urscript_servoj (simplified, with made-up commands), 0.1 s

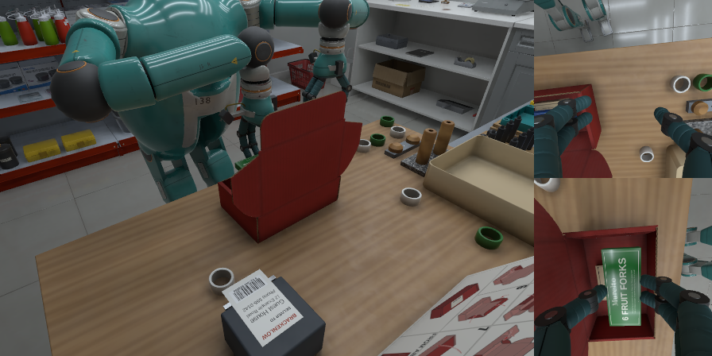R joints 88 53 -60 108 88 -97 -96, 449 -119 946, 1 0 -100, -98 19 -1, 40, tips 0 -28 145, 12 28 146, -12 28 146. L joints 89 58 -58 111 91 -99 -38, 440 146 974, 1 0 -100, 34 94 0, 79, tips 0 48 146, 12 -48 147, -12 -47 147. Torso joints 457. Base. Camera 904 -561 1335, -57 58 -58, 72 69 -2
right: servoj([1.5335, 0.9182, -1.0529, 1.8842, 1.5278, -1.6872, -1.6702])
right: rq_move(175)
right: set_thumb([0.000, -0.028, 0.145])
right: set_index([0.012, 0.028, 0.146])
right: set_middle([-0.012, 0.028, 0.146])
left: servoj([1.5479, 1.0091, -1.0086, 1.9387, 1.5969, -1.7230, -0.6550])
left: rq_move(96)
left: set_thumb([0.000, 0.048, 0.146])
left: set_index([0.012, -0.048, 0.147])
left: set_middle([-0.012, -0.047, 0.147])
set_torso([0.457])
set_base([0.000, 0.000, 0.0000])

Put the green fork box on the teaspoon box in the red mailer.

right: servoj([1.5753, 0.8006, -1.0763, 1.7873, 1.5050, -1.6934, -1.6734])
right: rq_move(205)
right: set_thumb([0.000, -0.015, 0.141])
right: set_index([0.012, 0.019, 0.144])
right: set_middle([-0.012, 0.020, 0.144])
left: servoj([1.5471, 1.0081, -1.0093, 1.9390, 1.5965, -1.7223, -0.6539])
left: rq_move(95)
left: set_thumb([0.000, 0.049, 0.146])
left: set_index([0.012, -0.047, 0.147])
set_base([0.000, 0.000, -0.0002])
